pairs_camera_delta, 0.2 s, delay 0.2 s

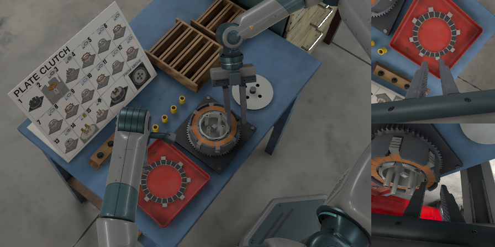R 156 -11 1427, 11 94 33, 99 -12 1, 33. L -121 114 1319, 0 44 90, 5 89 -44, 24. Camera 2140, 0 -44 -90

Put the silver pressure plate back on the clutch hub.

R: position x=+11 y=-40 z=-27 rotation rx=+7.2 ry=-1.1 rz=+0.3 | L: position x=+0 y=+0 z=+0
